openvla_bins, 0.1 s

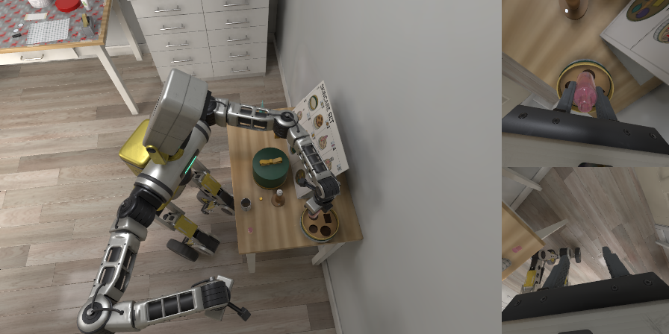R -87 415 922, 1 45 89, -30 85 -43, 62. L 249 163 1138, 0 46 89, 80 -54 27, 35. Base. Camera 1200, -1 -46 -89

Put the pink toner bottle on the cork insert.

128 128 128 128 128 128 144 128 130 132 128 128 128 69 128 128 128
